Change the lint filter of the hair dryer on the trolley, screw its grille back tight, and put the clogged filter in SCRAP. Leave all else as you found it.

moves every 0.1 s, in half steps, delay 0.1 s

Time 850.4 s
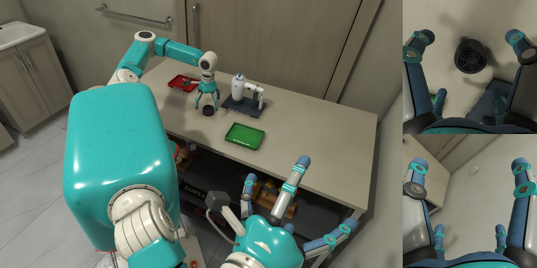C544 R534582297562506578578487439126t500427623i572500623m500572623r428500623e513649244 L507683496500600500440500580116t500565623i564500623m500436623r435500623e438620518

L500498500
hold
L500500500t500495500i494500500m500506500r505500500
L502516499t500488500i487500500m500513500r512500500
L504534500m500513500r512500500
L503540501t500491500i488500500m500513500r512500500
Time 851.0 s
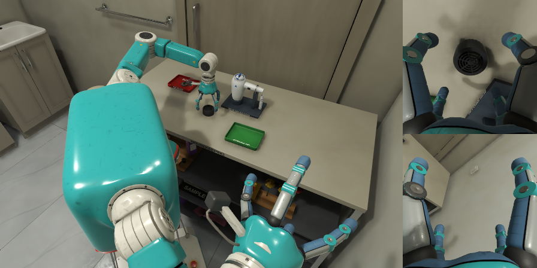C544 R534582297562506578578487439126t500427623i572500623m500572623r428500623e513649244 L508686496500600500440500580101t500557623i557500623m500443623r442500623e439621518

L500536500t500495500i487500500m500513500r512500500e504514500
L499528498t500496500i487500500m500513500r512500500e504510500
L498520501t500495500i488500500m500512500r512500500e506508499
L498510501t500493500i488500500m500512500r512500500e500504500
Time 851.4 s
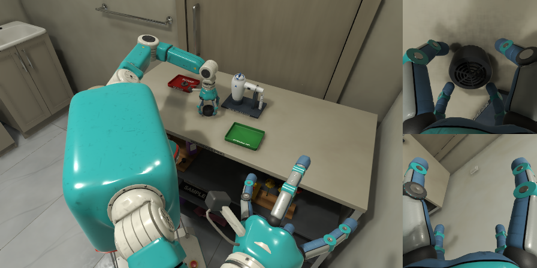C544 R535582297562506578578487439126t500427623i572500623m500572623r428500623e513649244 L508693496500600500440500580079t500550623i543500623m500458623r456500623e440624518

Lt500491500i488500500m500512500r512500500e500500500
Lt500491500i490500500m500510500r512500500
Lt500488500i495500500m500505500r505500500
Lt500488500i501500500m500499500r499500500
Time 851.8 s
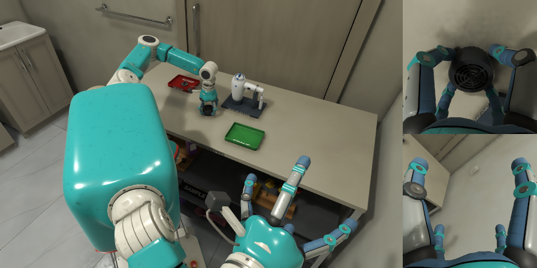C544 R535582297562506578578487439126t500427623i572500623m500572623r428500623e513649244 L508694496500600500440500580059t500540623i533500624m500468623r466500624e440624518

Lt500496500i497500499m500503499r504500499
Lt500494498i484500495m500516495r517500495
Lt500485494i470500487m500531487r531500487
Lt500476489i461500479m500539479r540500479
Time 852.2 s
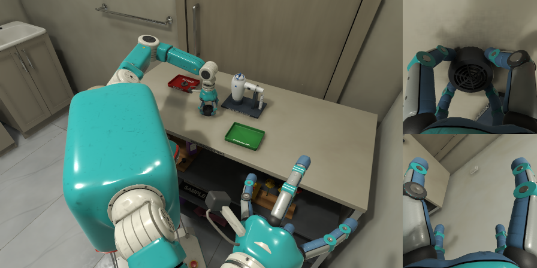C544 R535582297562506578578487439126t500427623i572500623m500572623r428500623e513649244 L508694496500600500440500580053t500535623i533500623m500468623r466500624e440624518

hold
hold
L500472500502500499500i463499481
L500444500502498496500t500478491r538499480
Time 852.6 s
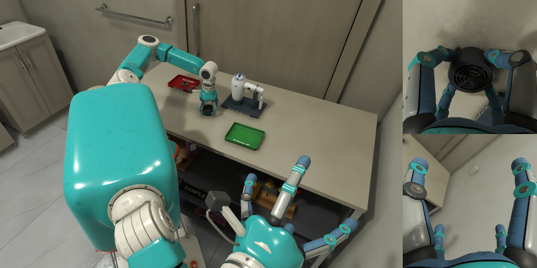C544 R535582297562506578578487439126t500427623i572500623m500572623r428500623e513649244 L508694496500600500440500580051t500534622i532500623m500469623r467500623e440624518

L502418499511492487500r538499480
L504404500520488474500
L511396503526488461500
L518398508531492454500
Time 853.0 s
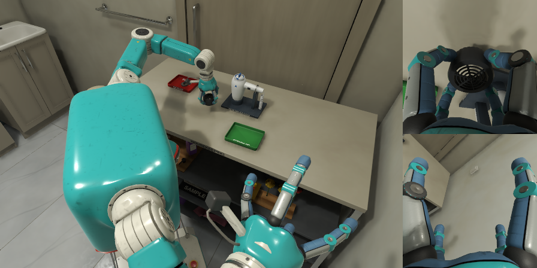C544 R535582297562506578578487439126t500427623i572500623m500572623r428500623e513649244 L509676497514598511435501576051t500534622i532500623m500469623r467500623e436617518

L529404513534504455500
L541410518532510463500
L555416526501486486500i463499480r538499479
L566426533467460510500i463499480r538499479
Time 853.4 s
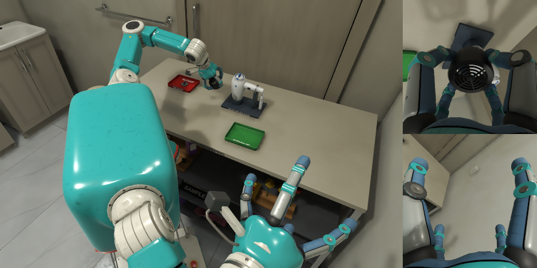C544 R534582297562506578578487439126t500427623i572500623m500572623r428500623e513649244 L517655501542585531436503577051t500534622i532500623m500469623r467500623e430609517

L570444533459460524500i463499480r538499480e606508491
L567462530464470530500i463499480r538499480
L561470529470476532500i463499480r538499480
L558484528475482529500i463498480r538498480
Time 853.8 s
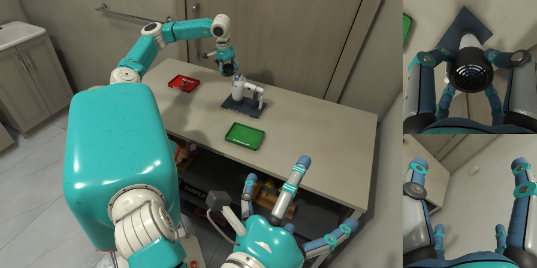C544 R535582297562506578578487439126t500427623i572500623m500572623r428500623e513649244 L532644507518597513417508555051t500534622i532500623m500469623r467500623e450610515

L559494530480488526500i463498480r538498480e601492454
L550506526488492519500i463498480r538498480e579484456
L537516520495494508500i463498480r538498480e552496470
L520516514499498503500i463498480r538498480
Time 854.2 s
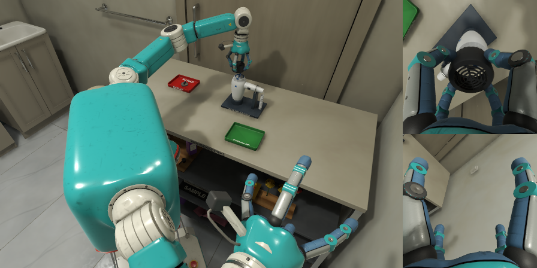C544 R535582297562506578578487439126t500427623i572500623m500572623r428500623e513649244 L543644512500600500412500547051t500534622i532500623m500469623r467500623e472609506

L507508508i463498480r538498480
Li463498480r538498480
Li463498480r538498480
Li463498480r538498480
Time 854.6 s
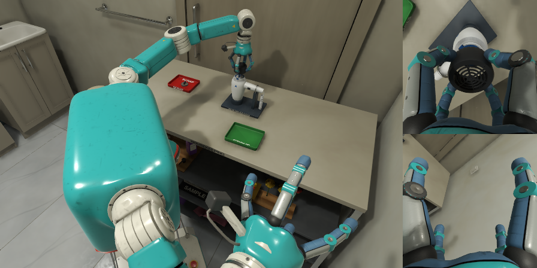C544 R535582297562506578578487439126t500427623i572500623m500572623r428500623e513649244 L545646514499600500412499547051t500534622i532500623m500469623r467500623e475610504

L500500500501492497500i463498480r538498480
L500504500501480497500i463498480r538498480
L500510500500470500500i463498480r538498480
L498514501500468500500i463497480r538497480
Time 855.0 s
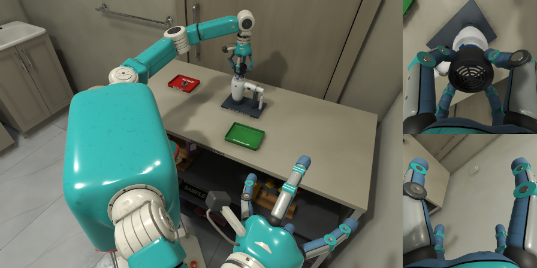C544 R535582297562506578578487439126t500427623i572500623m500572623r428500623e513649244 L545647514501600501407500538051t500534622i532500623m500469623r467500623e475610504

L499518498499476498500i463497480r538497480
L499522498499484498500i463497480r538497480
L498522501i463497480r538497480
L498520501i463497480r538497480
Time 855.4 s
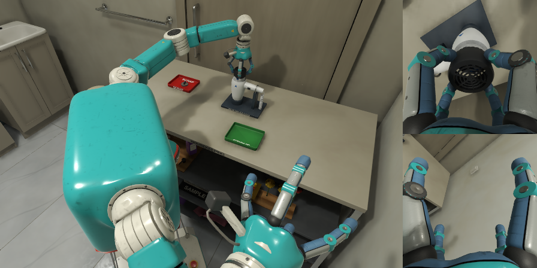C544 R535582297562506578578487439126t500427623i572500623m500572623r428500623e513649244 L545652514501600500402501522051t500534622i532500623m500469623r467500623e474612505

L499510498500500500500i463497480r538497480
L499502498i463497480r538497480
Li463497480r538497480
Li463497481r538497480
Li463497481r538497480
L499498498500512500500i463497481r538497480
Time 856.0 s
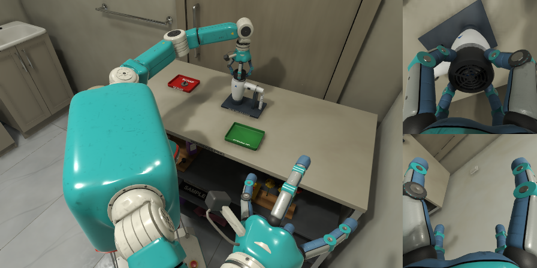C544 R535582297562506578578487439126t500427623i572500623m500572623r428500623e513649244 L545655514501600500402501522051t500534622i532500623m500469623r467500623e474614505

L499498498500530500500i463497481r538497480
L499498498500558500500i463497481r538497480
L497498499500586500500i463497481m500537479r538497480
L497500499501602502500i463497481r538497480
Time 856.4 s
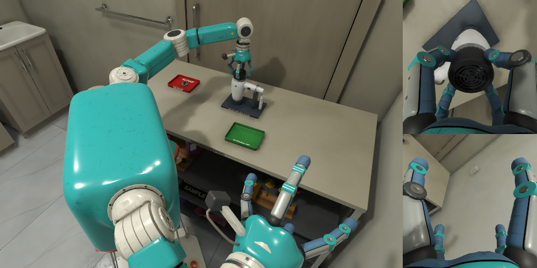C544 R535582297562506578578487439126t500427623i572500623m500572623r428500623e513649244 L545655514501600500410501544051t500534622i532500623m500469623r467500623e474614505

L497500499503606501500t500478492i463497481r538497480
L497498499502606499500i463496481r538496480
L497498499500606500500i463496481r538496480
L498500501500606500500i463496481r538496480
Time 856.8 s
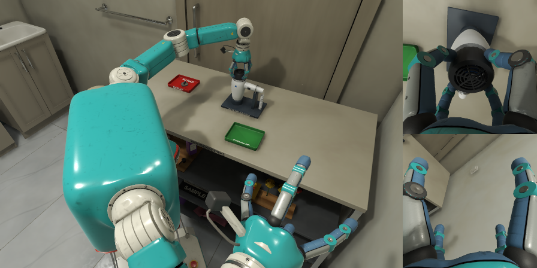C544 R535582297562506578578487439126t500427623i572500623m500572623r428500623e513649244 L545655514501600500468500595051t500534622i532500623m500469623r467500623e474614506

L498498501502606499500i463496481r538496480
L498498501502606499500i463496481r538496480
L500498500502606499500i463496481r538496480
L500498500502606499500i463496481r538496480
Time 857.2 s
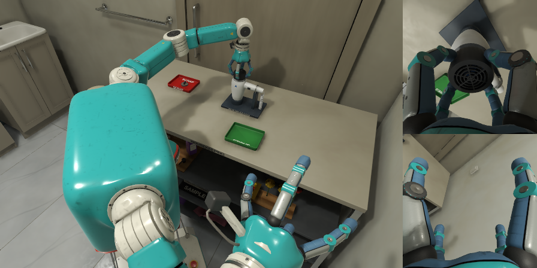C544 R534582297562506578578487439126t500427623i572500623m500572623r428500623e513649244 L545655514501600500545500589051t500534622i532500623m500469623r467500623e473614506

L500498500502606499500i463496481r538496480
L500498500500606500500i463496481r538496480
L500498500500608500500i463496480r538496480
L500498500502608499500i463496481r538496480
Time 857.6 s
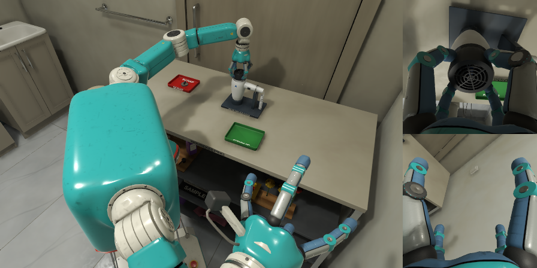C544 R534582297562506578578487439126t500427623i572500623m500572623r428500623e513649244 L545655514500600500595500530051t500534622i532500623m500469623r468500623e474614506

L500498500502606499500i463496481r538496480
L500498500500606500500i463496480r538496480
L502498499500606500500i463496481r538496480
L502498499500606500500i463496481r538496480
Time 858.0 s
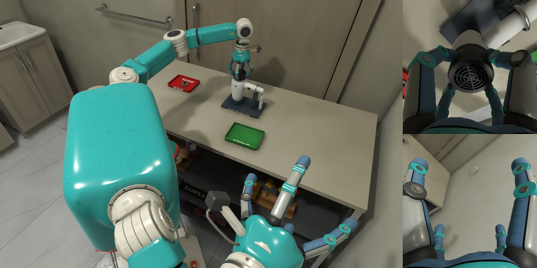C544 R535582297562506578578487439126t500427623i572500623m500572623r428500623e513649244 L545655514500600500588500452051t500534622i532500623m500469623r468500623e474614506

L502498499499606498500i463496480r538496480
L501498497499606498500i463496480r538496480
L501498497502606499500t500479492i463496480r538496480
L501498497502608499500i463496480r538496480
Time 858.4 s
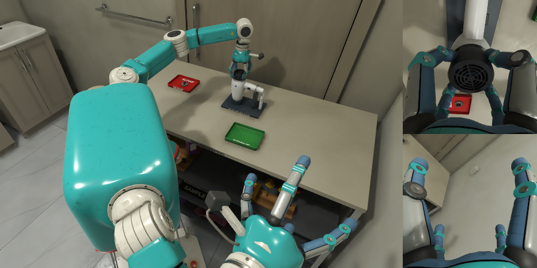C544 R535582297562506578578487439126t500427623i572500623m500572623r428500623e513649244 L545655514501600500527500404051t500534622i532500623m500469623r467500623e474614505

L499498498500608500500i463496480r538496480
L499498498500606500500i463496480r538496480
L499498498500606500500i463496481r538496480
L499498498500606500500i463496481r538496480
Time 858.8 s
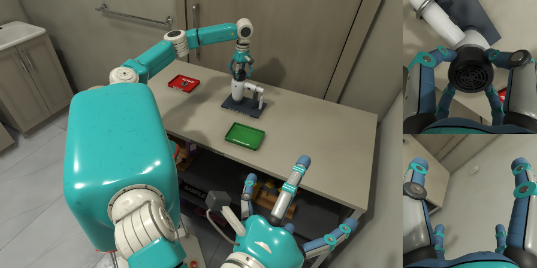C544 R535582297562506578578487439126t500427623i572500623m500572623r428500623e513649244 L545655514501600500449501414051t500534622i532500623m500469623r467500623e474614505

L499498498500606500500i463496480m500538478r538496480
L499498498500578500500i463496480r538496480
L499498498500536500500i463496480r538496480
Li463496481r538496480
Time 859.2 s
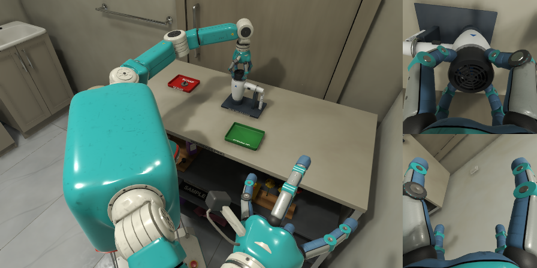C544 R535582297562506578578487439126t500427623i572500623m500572623r428500623e513649244 L545655514501600500405501469051t500534622i532500623m500469623r467500623e474614505

Li463496481m500537479r538496480
Lt500480493i464497482m500536480r537497481
Lt500490497i481498494m500519493r519498494
L497498499500502500500t500501500i500500501m500500501r500500501
Lt500502500i501500500m500499500r499500500
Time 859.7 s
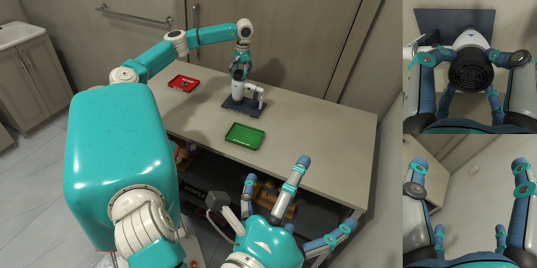C544 R535582297562506578578487439126t500427623i572500623m500572623r428500623e513649244 L545655514501600500404501473052t500534622i532500623m500469623r467500623e474614505

L499498498500498500500t500503500i503500500m500498500r498500500
L500498500500470500500t500503500i503500499m500497499r497500499
L498498501500432500500t500505501i506500500m500493500r495500500
L497498499500406500500m500493500r495500500
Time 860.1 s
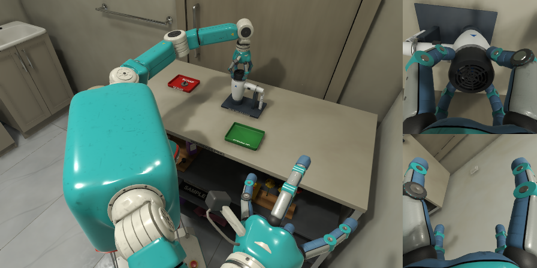C544 R535582297562506578578487439126t500427623i572500623m500572623r428500623e513649244 L546655514501600500409501458059t500538622i535500623m500466623r463500623e474614505

L497498499500398500500t500502500m500495500r497500500
L498496501500398500500
L498496501499400498500t500499500
L500496500499398498500
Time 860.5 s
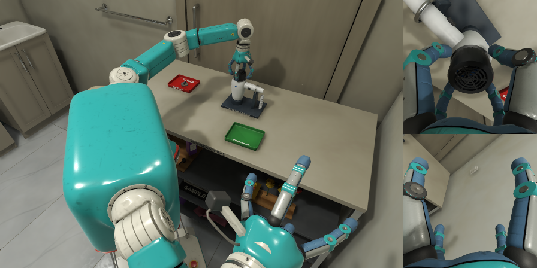C544 R535582297562506578578487439126t500427623i572500623m500572623r428500623e513649244 L545655514500600500463501407067t500541623i540500623m500460623r460500623e474614505

L497496499500398500500
L497496499500398500500
L498498501499398498500
L498498501499398498500
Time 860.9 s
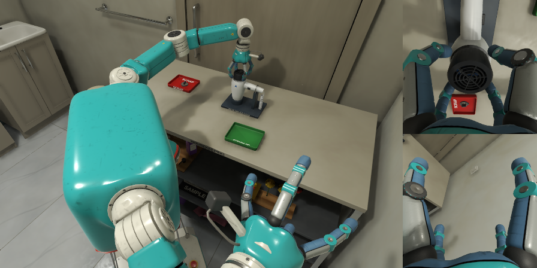C544 R535582297562506578578487439126t500427623i572500623m500572623r428500623e513649244 L545655514501600500538500407067t500540623i540500623m500460623r460500623e474614505

L499498498498400501500
L499496498498400501500
L499496498500398500500
L498496501500398500500
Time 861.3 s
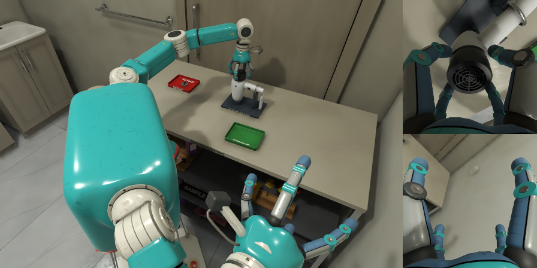C544 R535582297562506578578487439126t500427623i572500623m500572623r428500623e513649244 L545655514500600500591500459067t500540623i540500623m500460623r460500623e474614505

L498498501500398500500
L499498498500398500500
L499498498500398500500
L497496499500398500500
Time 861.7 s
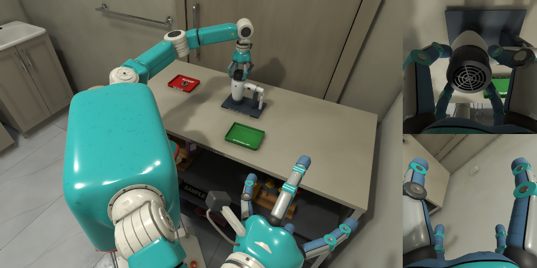C544 R535582297562506578578487439126t500427623i572500623m500572623r428500623e513649244 L545655514500600500594500535067t500540623i540500623m500460623r460500623e474614505

L498496501500398500500
L498496501500398500500
L499498498500398500500
L497498499499400498500
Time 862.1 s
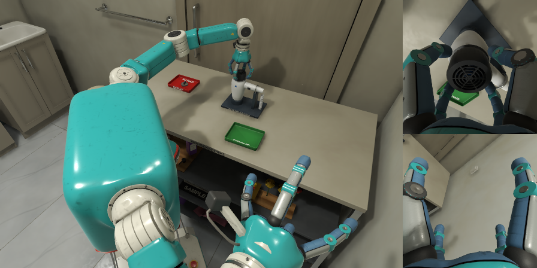C544 R535582297562506578578487439126t500427623i572500623m500572623r428500623e513649244 L545655514500600500543500590067t500540623i540500623m500460623r460500623e474614505

L498496501499400498500
L498496501500398500500
L499496498500398500500
L499498498500398500500
